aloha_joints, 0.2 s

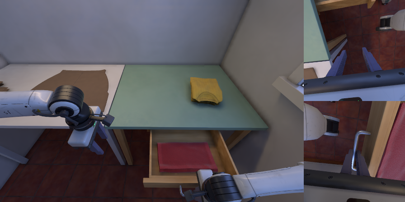R joints 60 48 -118 129 -144 69 5, 232 -187 712, 5 0 -100, 100 5 5, 12. L joints 90 58 -102 130 -100 80 -14, 353 216 902, 5 0 -100, -100 -5 -5, 52. Torso joints 389. Base. Head 3 45. Camera 151 4 1361, 71 4 -71, 5 -100 0
[1.574, 1.004, -1.779, 2.262, -1.751, 1.397, -0.246, 0.41, 1.050, 0.839, -2.067, 2.243, -2.515, 1.197, 0.082, 0.09, 0.389, 0.000, 0.000, 0.000, 0.052, 0.787]

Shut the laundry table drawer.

[1.574, 1.004, -1.779, 2.259, -1.750, 1.397, -0.249, 0.41, 1.062, 0.830, -2.048, 2.214, -2.514, 1.189, 0.075, 0.00, 0.389, 0.000, 0.000, 0.000, 0.053, 0.788]
